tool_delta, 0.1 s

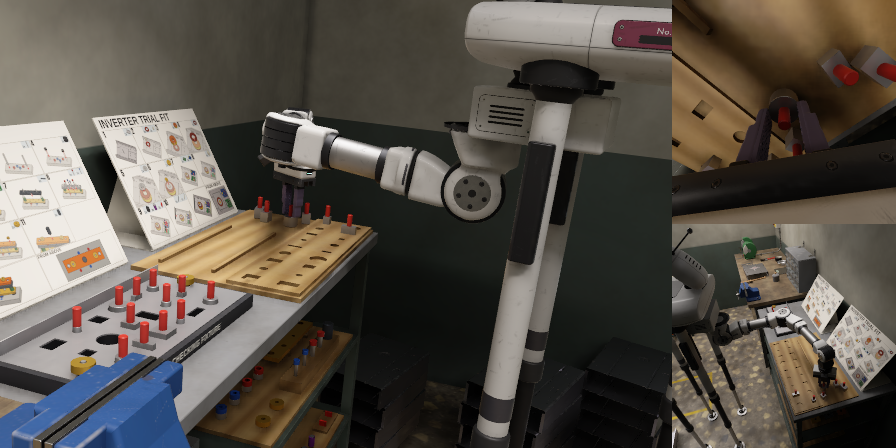R -76 384 1602, 0 100 1, -68 -1 74, 30. Camera 1294, 2 25 97, 100 -9 0

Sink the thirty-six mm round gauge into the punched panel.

R500500500500500500500
